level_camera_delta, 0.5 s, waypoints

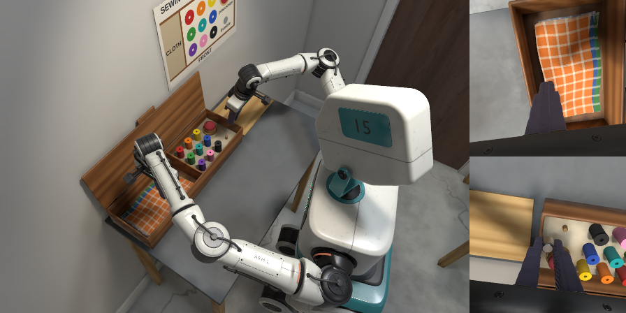R 2 983 876, -21 97 14, -55 0 -83, 18. L -219 976 542, 0 100 0, -83 0 55, 0. Base. Camera 1107, 1 81 58, 100 -1 0

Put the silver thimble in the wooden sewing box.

R478525473500500500497 L500500500 B500500500
